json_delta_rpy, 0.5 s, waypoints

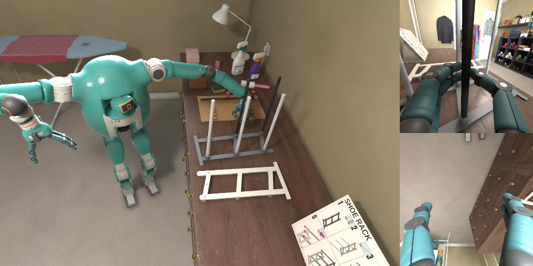R 395 -315 348, 11 14 -98, 2 99 14, 126, tips 0 -75 146, 12 74 147, -12 74 147. L 382 601 154, 70 -71 3, -71 -70 0, 7, tips 0 12 144, 12 -13 147, -12 -12 146. Base. Camera 1172 -114 1105, -60 35 -72, 46 89 4

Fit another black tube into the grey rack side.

{"right": {"position": {"x": 0.6, "y": 2.0, "z": 2.0}, "rotation": {"roll": 0.0, "pitch": -0.7, "yaw": -0.1}, "index": {"index_x": 0.0, "index_y": -0.1, "index_z": 0.0}, "middle": {"middle_x": 0.0, "middle_y": -0.1, "middle_z": 0.0}}, "left": {"position": {"x": 0.7, "y": 3.0, "z": 0.1}, "rotation": {"roll": 0.2, "pitch": 0.8, "yaw": 0.2}, "grip": 0.00, "thumb": {"thumb_x": 0.0, "thumb_y": -36.0, "thumb_z": -25.1}, "index": {"index_x": 0.0, "index_y": 33.0, "index_z": -18.1}, "middle": {"middle_x": 0.0, "middle_y": 31.1, "middle_z": -17.0}}, "base": {"forward": 0.1, "left": 0.1, "turn_left": 0.0}}
